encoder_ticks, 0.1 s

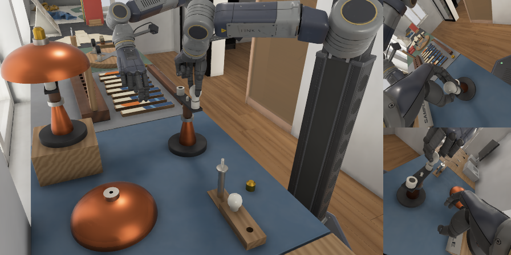R joints 62 61 -84 55 100 -73 -87, 504 -354 963, 0 -1 -100, 31 95 -1, 55, tips 15 12 124, 24 81 125, 7 81 125, -10 40 66, -21 39 60. L joints -16 62 -63 45 87 -74 -73, 422 -188 1008, 0 1 -100, 54 84 0, 34, tips 15 -23 125, 24 -71 125, 6 -72 126, -10 -41 57, -22 -41 52. Torso joints 751. Base. Camera 977 381 1348, -59 -63 -51, -73 69 0
2758,2742,1094,2679,3184,1215,1059,55,15,12,124,24,81,125,7,81,125,-10,40,66,-21,39,60,1868,2748,1332,2564,3035,1203,1216,34,15,-23,125,24,-71,125,6,-72,126,-10,-41,57,-22,-41,52,751,0,0,2048

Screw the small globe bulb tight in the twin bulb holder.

2758,2742,1094,2679,3184,1215,1060,54,15,12,124,24,81,125,7,82,125,-10,41,66,-21,39,59,1889,2732,1326,2606,3010,1233,1284,42,15,-18,125,24,-75,125,6,-75,126,-10,-40,61,-22,-41,55,751,0,0,2048
